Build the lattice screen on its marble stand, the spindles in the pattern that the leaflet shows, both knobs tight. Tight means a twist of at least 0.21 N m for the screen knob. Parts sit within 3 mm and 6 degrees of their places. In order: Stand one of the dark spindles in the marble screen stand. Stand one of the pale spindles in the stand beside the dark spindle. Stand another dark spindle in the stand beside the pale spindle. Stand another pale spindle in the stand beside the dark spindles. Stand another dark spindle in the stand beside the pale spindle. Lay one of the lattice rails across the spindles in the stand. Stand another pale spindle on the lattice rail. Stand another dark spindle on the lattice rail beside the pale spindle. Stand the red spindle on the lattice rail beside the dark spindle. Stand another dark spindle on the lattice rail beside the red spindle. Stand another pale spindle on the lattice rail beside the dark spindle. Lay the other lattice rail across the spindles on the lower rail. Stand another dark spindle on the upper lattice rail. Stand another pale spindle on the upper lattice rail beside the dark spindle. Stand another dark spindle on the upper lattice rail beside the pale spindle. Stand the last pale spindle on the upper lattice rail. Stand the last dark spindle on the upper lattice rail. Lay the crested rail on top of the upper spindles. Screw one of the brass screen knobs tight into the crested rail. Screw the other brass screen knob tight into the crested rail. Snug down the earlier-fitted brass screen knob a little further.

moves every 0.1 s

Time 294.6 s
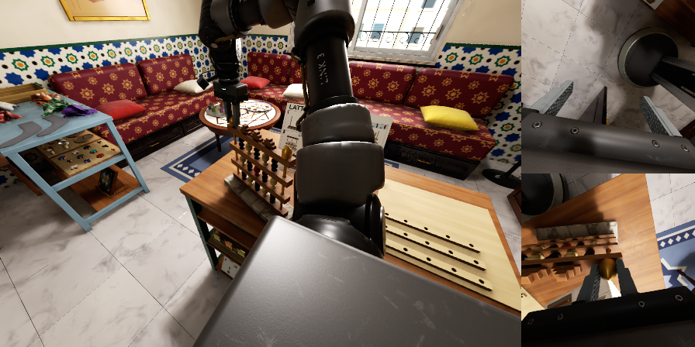C540 R475572402500600500432500573027e521492356 L416594247500600500596500473110e402486197 E438540

R500500500500557500500
R500500500500557500500
R500500500500557500500
R499500500500557500500
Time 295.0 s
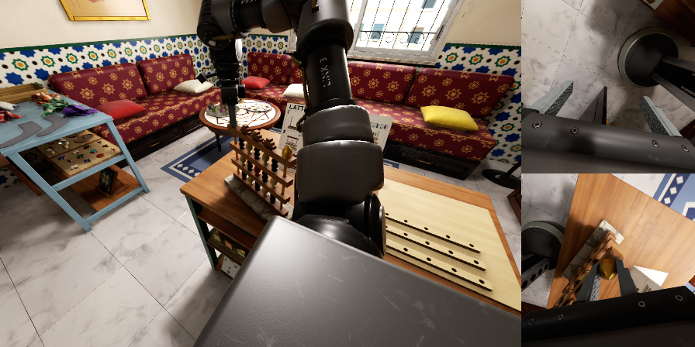C540 R476572402500600500493500600027e523495359 L416595247500600500596500473110e402486197 E438540

R499500500500558500500e501501501
R499500500500557500500
R499500500500557500500e500498498
R500500500500558500500
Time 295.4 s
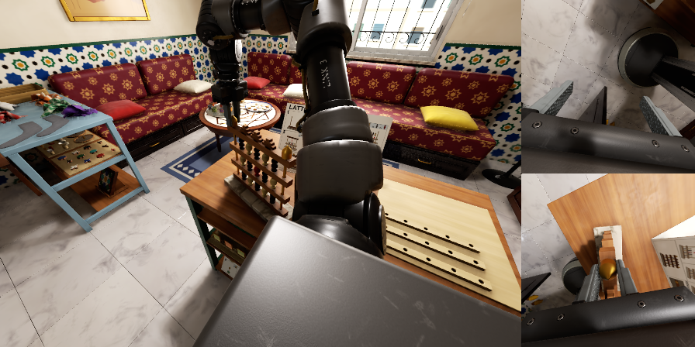C540 R476572402500600500573500568027e523496360 L416595247500600500596500473110e402486197 E438540

R500500500500557500500e500499499
R500500500500557500500e500498498
R499500500500557500500
R499500500500557500500e500500500
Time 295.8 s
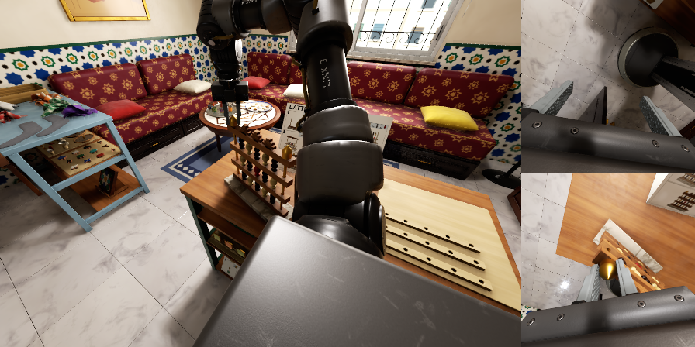C540 R476572402500600500600500496027e523496360 L416595247500600500596500473110e402486197 E438540

R499500500500557500500
R499500500500557500500e500498498
R499500500500558500500
R499500500500558500500e500498498
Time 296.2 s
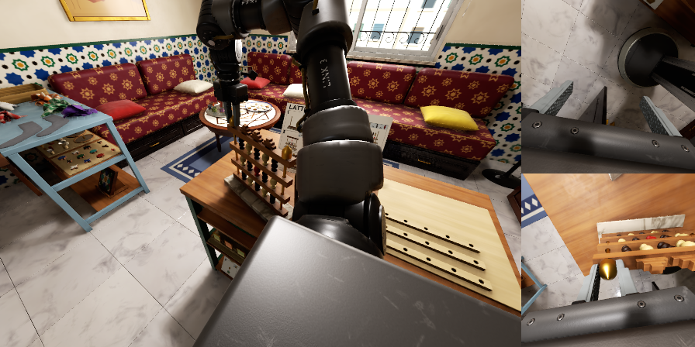C540 R476572402500600500575500433027e523496360 L416595247500600500596500473110e402486197 E438540

R499500500500557500500
R499500500500557500500e500498498
R499500500500557500500
R499500500500557500500e500499499
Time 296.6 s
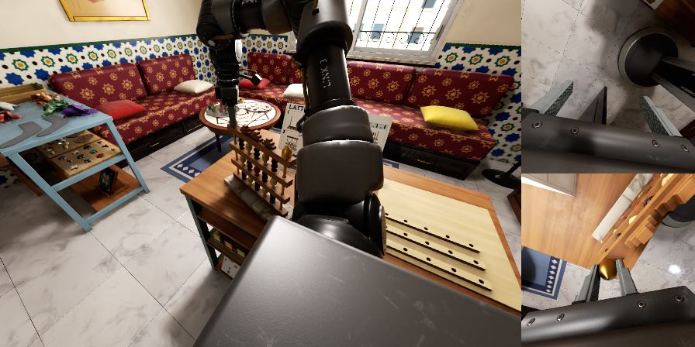C540 R476572402500600500495500400027e523496360 L416595247500600500596500473110e402486197 E438540

R499500500500557500500e500499499
R499500500500558500500e500499499
R499500500500557500500e501500500
R499500500500557500500e501501500
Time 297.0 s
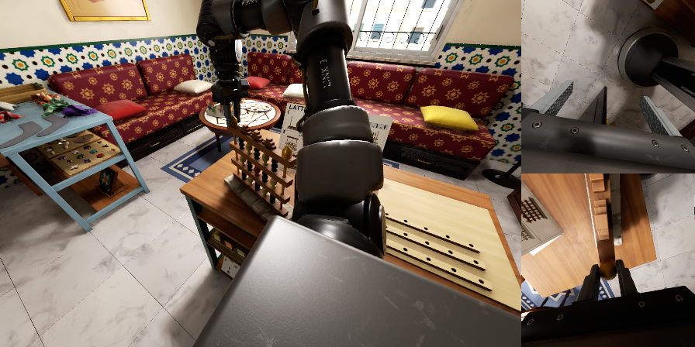C540 R476572402500600500426500433027e523496360 L416595247500600500596500473110e402486197 E438540

R499500500500557500500
R499500500500554500500
R499500500500536500500
hold
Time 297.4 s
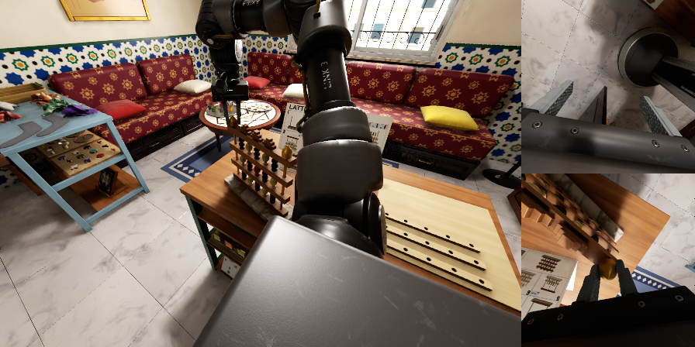C540 R476572402500600500400500494027e523497361 L416594247500600500596500473110e402486197 E438540

hold
hold
R499500500500500500510
R499500500500500500509
hold
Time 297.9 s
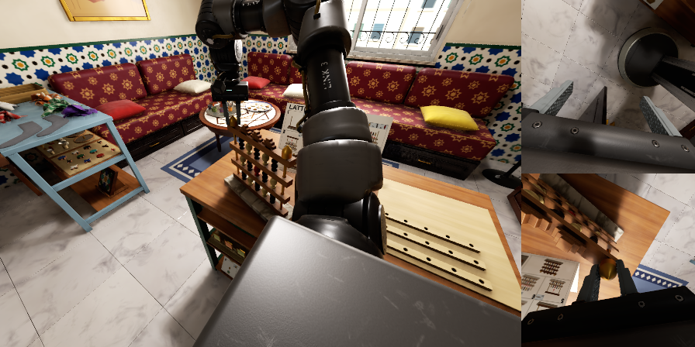C540 R475572402500600500400500497029e523498362 L416594247500600500596500473110e402486197 E438540

hold
hold
hold
R501500499500488500500
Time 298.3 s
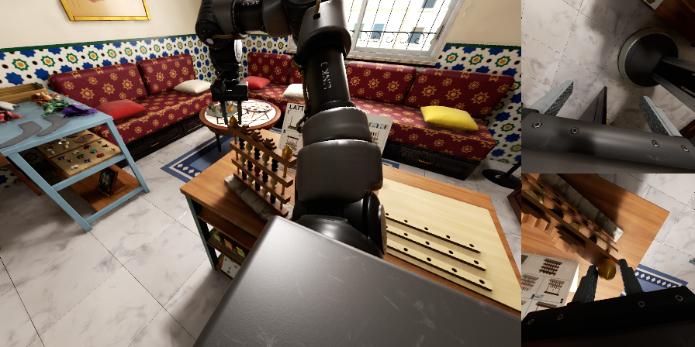C540 R475572402500600500400500497036e523498362 L416595247500600500596500473110e402486197 E438540

R501500500500467500500
R500500500500450500500
R500499500500443500500
R500499499500442500500
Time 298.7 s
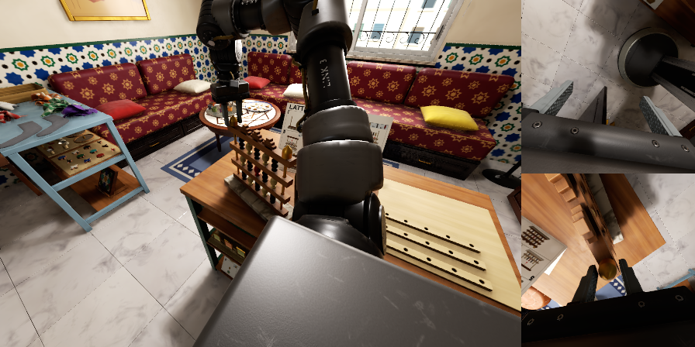C540 R476572402500600500418500443036e523495359 L416595247500600500596500473110e402486197 E438540

R500499499500443500500
R500500499500443500500e499494495
R500500500500443500500
R500500501500442500500e501499499
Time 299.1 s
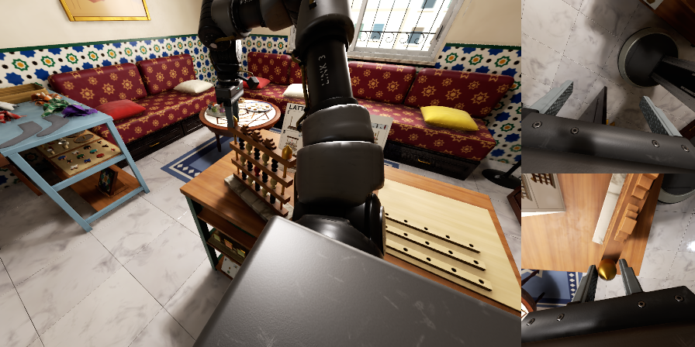C540 R476572402500600500482500402036e522492357 L416595247500600500596500473110e402486197 E438540

R500499500500442500500e501500500
R500500500500442500500e502502501
R500500500500442500500e501501500
R500499500500442500500
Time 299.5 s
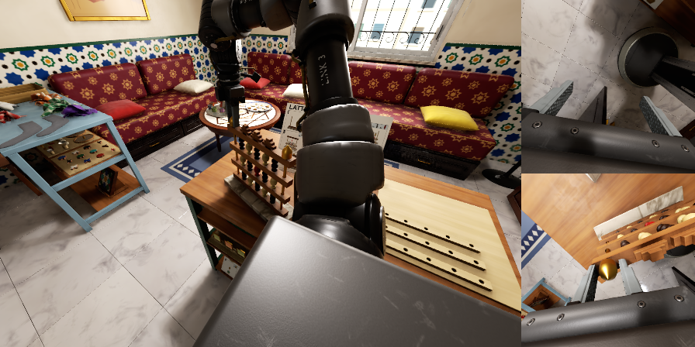C540 R476572402500600500558500419036e522493357 L416595247500600500596500473110e402486197 E438540

R499499500500443500500e501500500
R499499499500442500500e501501501
R500501499500442500500
R501500500500442500500e501500500
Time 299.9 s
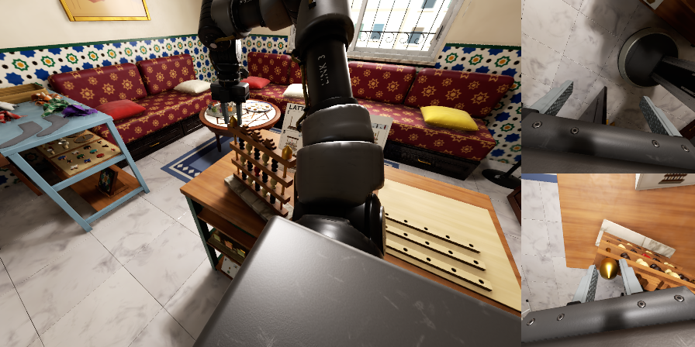C540 R475572402500600500599500484036e522492357 L416595247500600500596500473110e402486197 E438540

R500499500500443500500
R500500500500442500500e501502502
R500500500500443500500e501501501
R500500500500443500500e502502501
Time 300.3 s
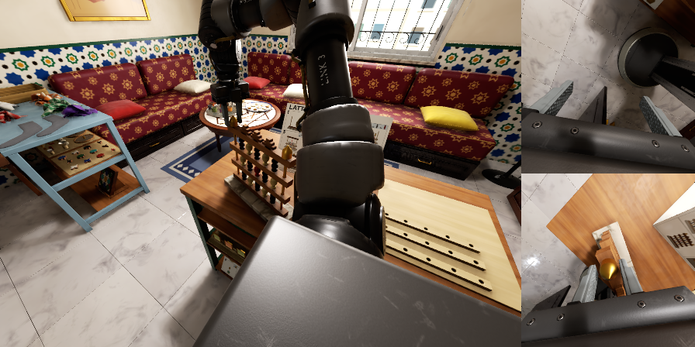C540 R476572402500600500581500559036e522492357 L416595247500600500596500473110e402487197 E438540

R500500500500442500500e501501500
R500499500500442500500
R500499500500443500500e500500500
R500499499500443500500e501501501
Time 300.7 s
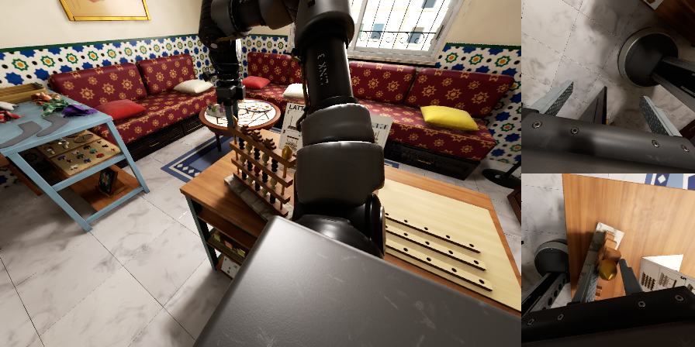C540 R475572402500600500515500599036e521492357 L416595247500600500596500473110e402486197 E438540

R500501499500443500500e502502501
R500500500500441500500e500500500
R500500500500442500500
R500499500500442500500e497495496
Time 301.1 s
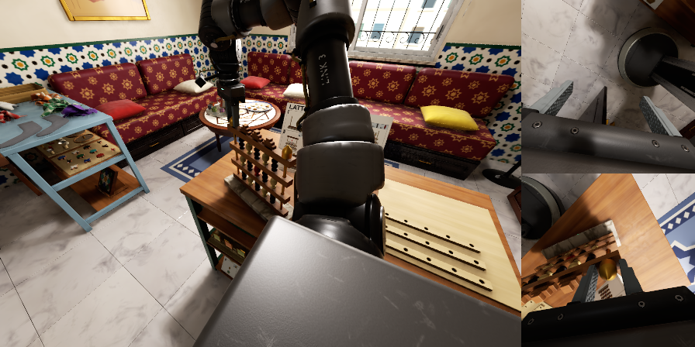C540 R475572402500600500440500580036e522492357 L416594247500600500596500473110e402486197 E438540

R500500499500443500500
R500500499500455500500
R500500500500476500500
R500500500500492500500
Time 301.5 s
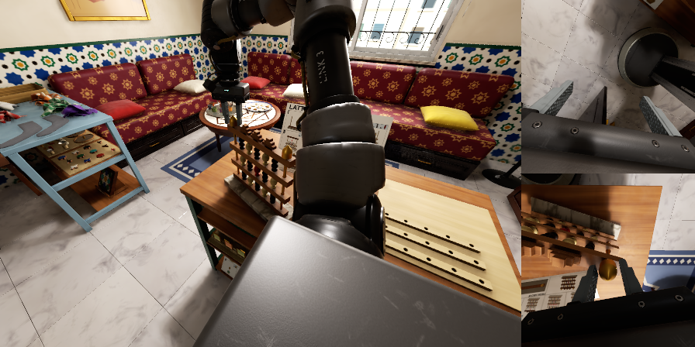C540 R475572402500600500405500532036e520489354 L416595247500600500596500473110e402486197 E438540

R500500500
R500500500500500500482
hold
hold
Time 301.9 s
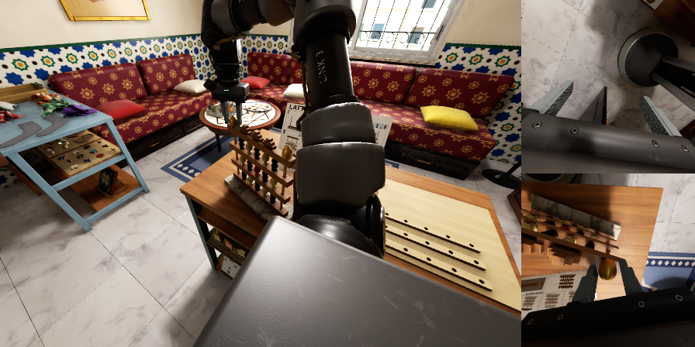C540 R475572402500600500405500531034e520489354 L416595247500600500596500473110e402486197 E438540

hold
hold
hold
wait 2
R500500500500522500500
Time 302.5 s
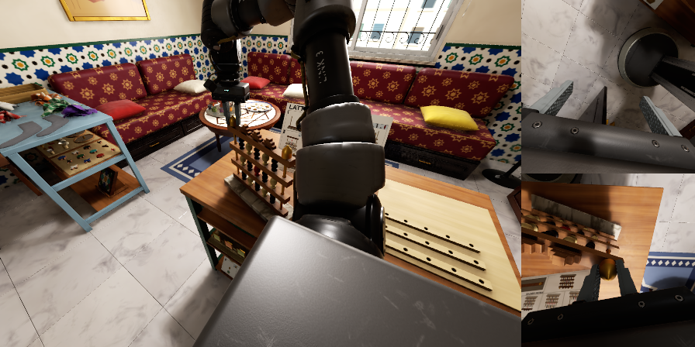C540 R476572402500600500405500531026e520489354 L416594247500600500596500473110e402486197 E438540

R500500500500544500500
R500500500500557500500
R500500500500557500500e505511511
R500500500500557500500
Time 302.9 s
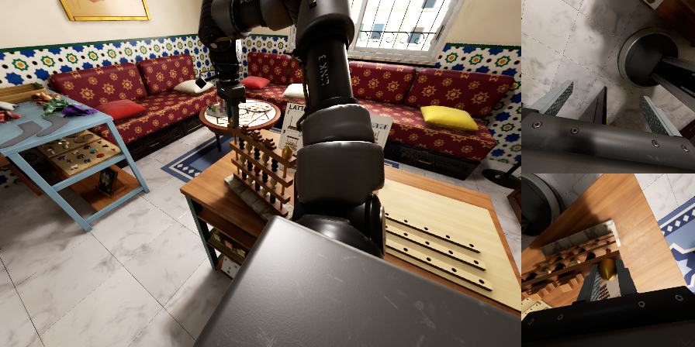C540 R476572402500600500453500588026e522493357 L416595247500600500596500473110e402486197 E438540

R499499500500558500500
R499499500500558501500
R499499500500557501500e502504503
R500499500500557500500e501501500
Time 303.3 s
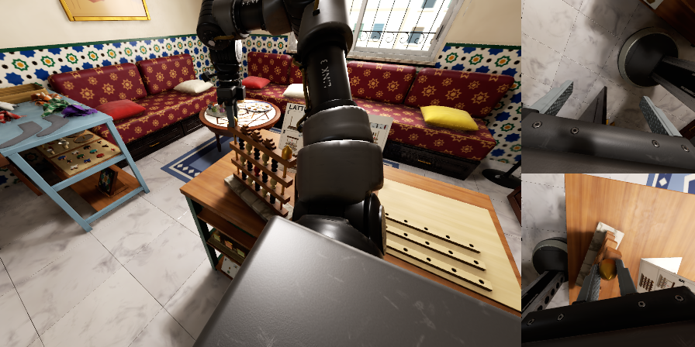C540 R475572402500600500530500595026e523496360 L416595247500600500596500473110e402486197 E438540

R500499500500557500500e500500500
R500500500500557500500e500499499
R500500499500558500500
R500500499500557500500e500499499
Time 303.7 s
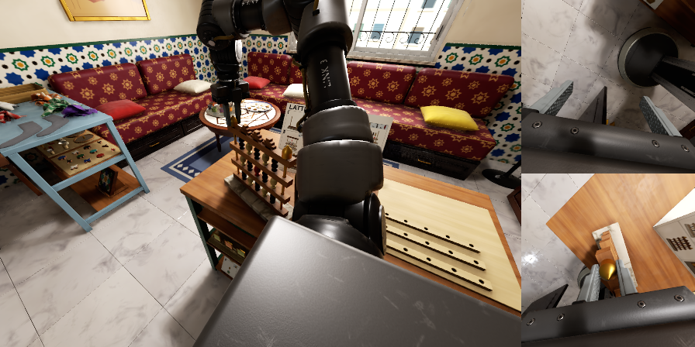C540 R476572402500600500589500546026e523496360 L416595247500600500596500473110e402486197 E438540

R500500499500558500500
R499500499500558500500e500499499
R499499499500557500500
R499499499500557500500e500499499
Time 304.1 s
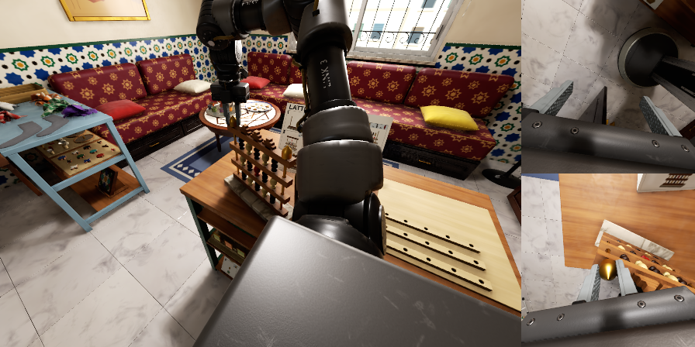C540 R476572402500600500595500469026e523496360 L416595247500600500596500473110e402486197 E438540

R499499499500557500500e500498498
R499499499500558500500
R499500499500558500500e501500499
R499500499500558501500
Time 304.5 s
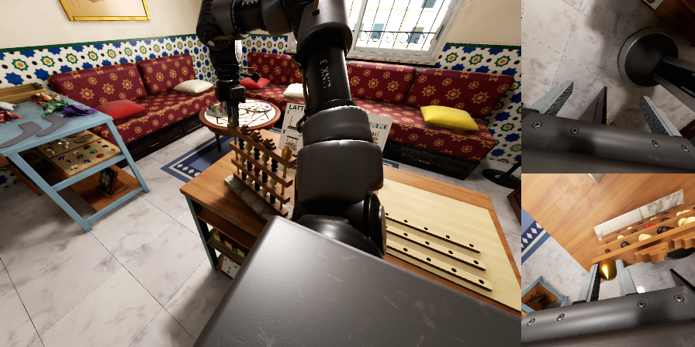C540 R476572402500600500545500411026e523496360 L416595247500600500596500473110e402486197 E438540

R499500500500557501500e500498498
R499499500500558500500
R499499500500558500500e500499499
R499499500500558500500e501500500
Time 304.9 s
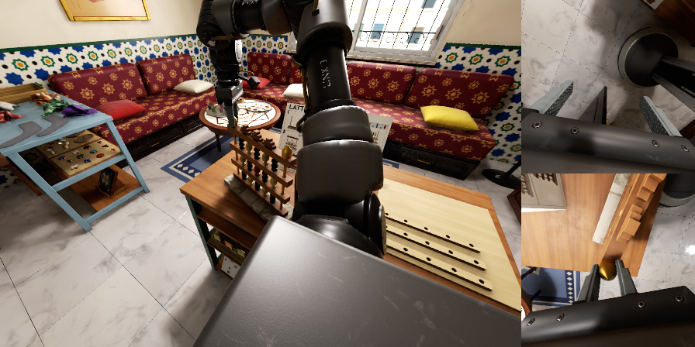C540 R476572402500600500468500405026e523496360 L416594247500600500596500473110e402486197 E438540

R499499500500557500500e501498498
R499499500500558500500
R499499500500557500500e501500500
R499499500500558500500
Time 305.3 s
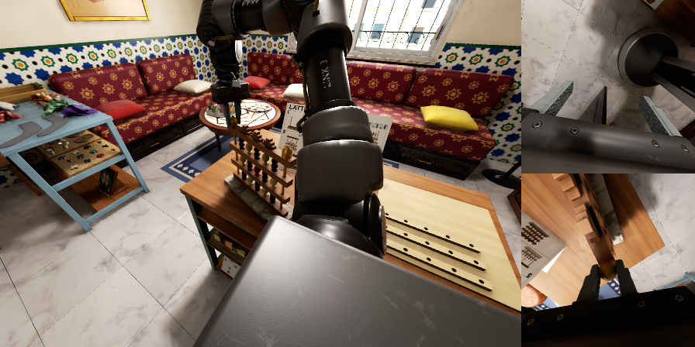C540 R476573402500600500410500456026e523496360 L416595247500600500596500473110e402486197 E438540

R499499500501555500500
R499499500501536500500
R499499500500515500500
hold
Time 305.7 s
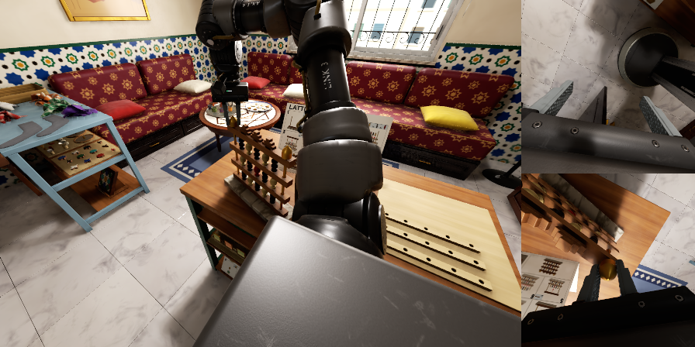C540 R476573402500600500400500497026e524498362 L416595247500600500596500473110e402486197 E438540

hold
R499499500500500500510
hold
hold
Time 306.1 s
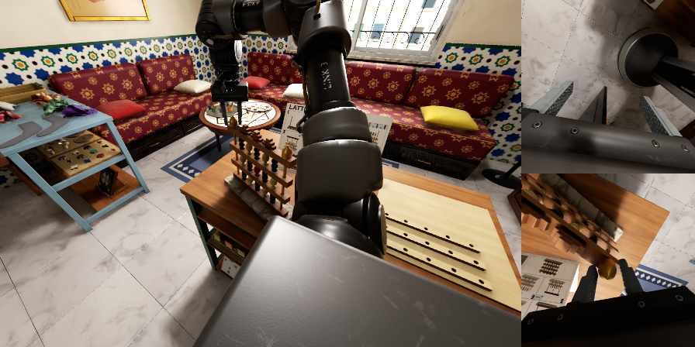C540 R475572402500600500400500497036e524498362 L416595247500600500596500473110e402486197 E438540

hold
R501501500500496500500
R501500500500478500500
R501500500500457500500
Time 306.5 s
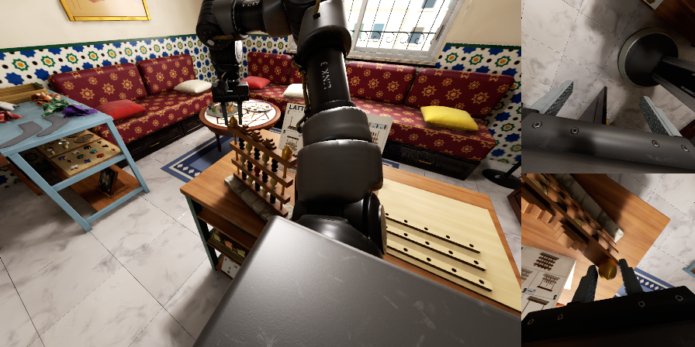C540 R476573402500600500402500479036e523497361 L416595247500600500596500473110e402486197 E438540

R500499499500445500500
R500500499500442500500
R500500499500443500500
R500500500500443500500
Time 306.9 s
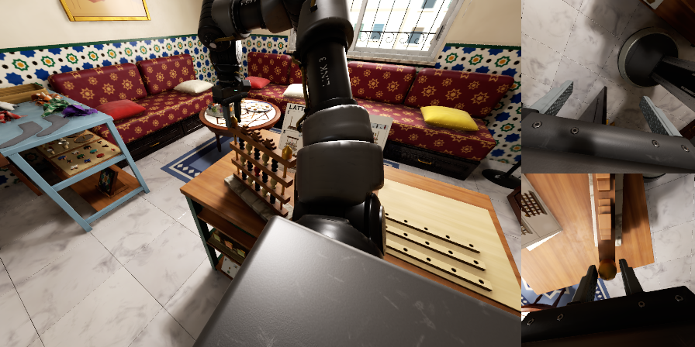C540 R476573402500600500446500416036e522494359 L416595247500600500596500473110e402486197 E438540

R500499500500442500500e498495495
R500499500500442500500e501500499
R500499500500442500500
R500500500500443500500e501500500
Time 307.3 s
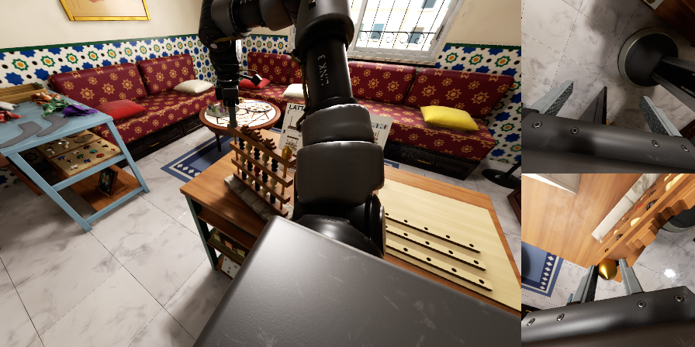C540 R476572402500600500522500402036e522492357 L416595247500600500596500473110e402486197 E438540

R500500500500443500500e502501501
R500500500500442500500
R500500500500442500500e501500500
R500499500500442500500e501501500
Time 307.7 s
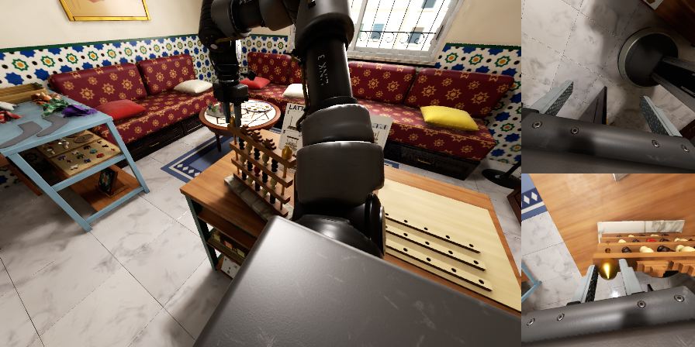C540 R476573402500600500585500447036e522492357 L416595247500600500596500473110e402487197 E438540

R500500500500442500500e502502501
R500500500500442500500e501501500
R500499499500443500500
R500499500500443500500e501500500
